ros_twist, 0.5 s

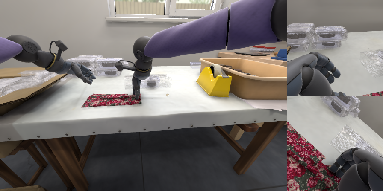R 680 -18 779, -12 5 -99, 99 2 -12, 38, tips 16 12 105, 26 66 106, 7 66 106. L 723 181 837, 5 -62 -78, -99 -11 3, 30, tips 16 -18 105, 26 -63 106, 7 -63 106. Head -6 27. Camera 263 -8 989, 88 -9 -46, -10 -100 0

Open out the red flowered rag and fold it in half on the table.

right_twist: {linear: {x: 0.004, y: 0.001, z: 0.000}, angular: {x: 0.00, y: 0.00, z: 0.00}}
right_gripper: {position: 0.042}
right_thumb: {thumb_x: 0.000, thumb_y: 0.000, thumb_z: 0.000}
right_index: {index_x: 0.000, index_y: 0.000, index_z: 0.000}
right_middle: {middle_x: 0.000, middle_y: 0.004, middle_z: 0.000}
left_twist: {linear: {x: 0.000, y: 0.000, z: 0.000}, angular: {x: 0.00, y: 0.00, z: 0.00}}
left_gripper: {position: 0.030}
left_thumb: {thumb_x: 0.000, thumb_y: 0.000, thumb_z: 0.000}
left_index: {index_x: 0.000, index_y: 0.000, index_z: 0.000}
left_middle: {middle_x: 0.000, middle_y: 0.000, middle_z: 0.000}
head: {pan: 0.00, tilt: 0.00}
